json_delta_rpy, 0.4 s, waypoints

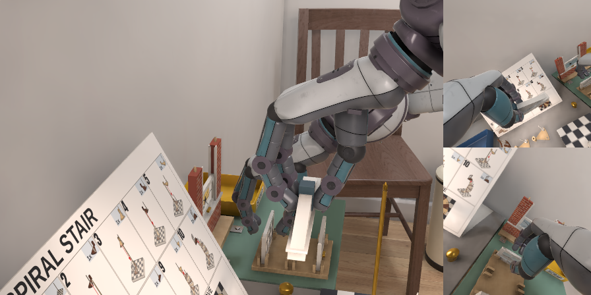R 658 -56 811, 9 -1 -100, 100 -4 9, 26, tips 21 35 153, 33 81 155, 10 81 154. L 584 256 1018, 7 -1 -100, -100 4 -7, 11, tips 22 -42 153, 33 -73 155, 9 -74 155. Camera 555 933 1336, 17 -91 -37, -98 -19 1

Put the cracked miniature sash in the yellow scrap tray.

{"right": {"position": {"x": 49.7, "y": -6.3, "z": 133.9}, "rotation": {"roll": 0.3, "pitch": 1.4, "yaw": 0.0}, "thumb": {"thumb_x": 0.0, "thumb_y": -0.6, "thumb_z": 0.7}, "index": {"index_x": 0.0, "index_y": -0.2, "index_z": 0.1}, "middle": {"middle_x": 0.0, "middle_y": -0.4, "middle_z": 0.0}}, "left": {"position": {"x": -0.1, "y": -0.2, "z": -0.1}, "grip": 0.00, "thumb": {"thumb_x": 1.0, "thumb_y": -15.0, "thumb_z": -4.3}, "index": {"index_x": -1.2, "index_y": 7.1, "index_z": -2.2}, "middle": {"middle_x": -0.6, "middle_y": 7.1, "middle_z": -3.0}}}
